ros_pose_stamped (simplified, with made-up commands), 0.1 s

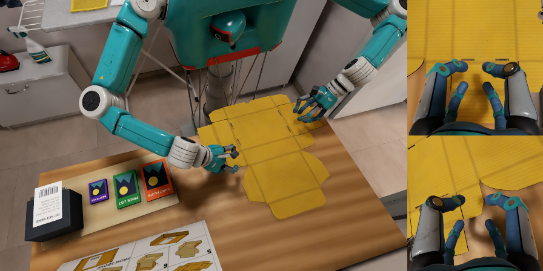R 466 -152 52, 2 67 -74, 35 -70 -62, 49, tips 0 -29 123, 29 0 123, 0 33 124, -35 0 124. L 384 164 58, -2 -57 -82, -73 -55 40, 36, tips 0 24 123, 24 0 123, 0 -26 124, -27 0 124. Base. Camera 697 -315 708, -46 15 -87, 32 95 -1
right_pose: {position: {x: 0.4662, y: -0.1523, z: 0.0519}, orientation: {x: -0.919, y: -0.164, z: -0.072, w: 0.350}}
right_gripper: {position: 0.0487}
right_thumb: {thumb_x: 0.0000, thumb_y: -0.0293, thumb_z: 0.1234}
right_index: {index_x: 0.0293, index_y: 0.0000, index_z: 0.1233}
right_middle: {middle_x: 0.0000, middle_y: 0.0327, middle_z: 0.1237}
right_ring: {ring_x: -0.0355, ring_y: 0.0000, ring_z: 0.1241}
left_pose: {position: {x: 0.3844, y: 0.1638, z: 0.0579}, orientation: {x: 0.873, y: -0.384, z: 0.114, w: 0.279}}
left_gripper: {position: 0.0361}
left_thumb: {thumb_x: 0.0000, thumb_y: 0.0236, thumb_z: 0.1231}
left_index: {index_x: 0.0238, index_y: 0.0000, index_z: 0.1232}
left_middle: {middle_x: 0.0000, middle_y: -0.0259, middle_z: 0.1240}
left_ring: {ring_x: -0.0270, ring_y: 0.0000, ring_z: 0.1240}
base: {forward: 0.0000, left: 0.0000, turn_left: 0.000}

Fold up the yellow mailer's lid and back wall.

right_pose: {position: {x: 0.4846, y: -0.1537, z: 0.0633}, orientation: {x: -0.912, y: -0.065, z: -0.050, w: 0.402}}
right_gripper: {position: 0.0460}
right_thumb: {thumb_x: 0.0000, thumb_y: -0.0294, thumb_z: 0.1234}
right_index: {index_x: 0.0295, index_y: 0.0000, index_z: 0.1233}
right_middle: {middle_x: 0.0000, middle_y: 0.0298, middle_z: 0.1227}
right_ring: {ring_x: -0.0303, ring_y: 0.0000, ring_z: 0.1238}
left_pose: {position: {x: 0.3362, y: 0.1445, z: 0.0619}, orientation: {x: 0.868, y: -0.376, z: 0.121, w: 0.302}}
left_gripper: {position: 0.0346}
left_thumb: {thumb_x: 0.0000, thumb_y: 0.0238, thumb_z: 0.1237}
left_index: {index_x: 0.0241, index_y: 0.0000, index_z: 0.1235}
left_middle: {middle_x: 0.0000, middle_y: -0.0240, middle_z: 0.1229}
left_ring: {ring_x: -0.0240, ring_y: 0.0000, ring_z: 0.1230}
